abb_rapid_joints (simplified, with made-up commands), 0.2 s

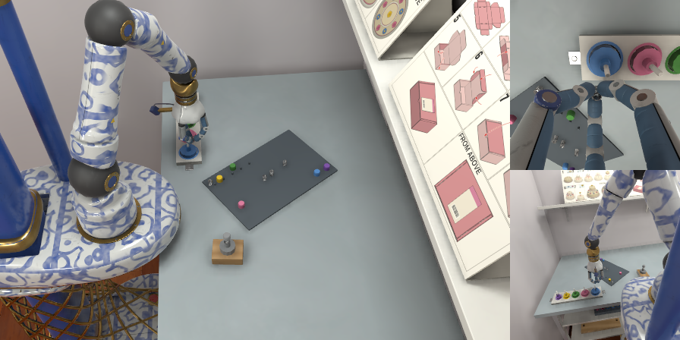R joints -54 20 0 128 0 32 -5, 269 286 92, 0 0 -100, 51 86 0, 7, tips 0 -9 146, 10 6 147, -12 7 146. Torso joints 554. Base. Camera 337 -819 1220, 7 65 -76, 99 -10 0
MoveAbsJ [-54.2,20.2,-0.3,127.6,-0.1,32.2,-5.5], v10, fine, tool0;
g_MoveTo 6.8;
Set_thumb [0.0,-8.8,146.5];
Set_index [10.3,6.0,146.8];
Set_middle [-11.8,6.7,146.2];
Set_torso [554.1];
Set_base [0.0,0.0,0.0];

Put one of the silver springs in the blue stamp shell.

MoveAbsJ [-56.9,20.0,0.2,127.4,-0.4,32.6,-2.4], v150, fine, tool0;
g_MoveTo 0.0;
Set_thumb [0.0,-2.6,143.4];
Set_index [1.7,1.0,142.0];
Set_middle [-4.2,2.4,142.4];
